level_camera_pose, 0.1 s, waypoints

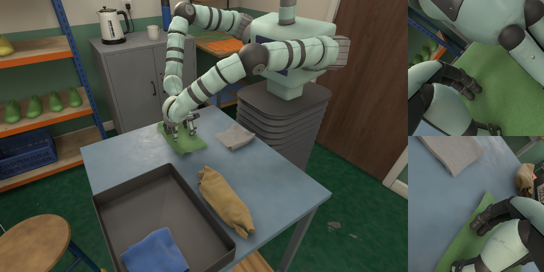R -69 563 788, -1 100 0, 53 0 -85, 46, tips 12 10 105, 18 68 105, 4 69 105. L -136 563 749, 0 100 0, 52 0 -85, 46, tips 13 -10 104, 18 -68 105, 3 -68 105. Base. Camera 576, -1 60 80, 100 1 0
R483641447499600500553500415046t500500500i500500500m500500500 L466641437500600500552500415046t500500500i500500500m500500500 B500500500

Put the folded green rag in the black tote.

R482641447499600500553500415035t500506500i500495500m500495500 L466641437500600500552500415035t500494500i500505500m500505501 B500499500
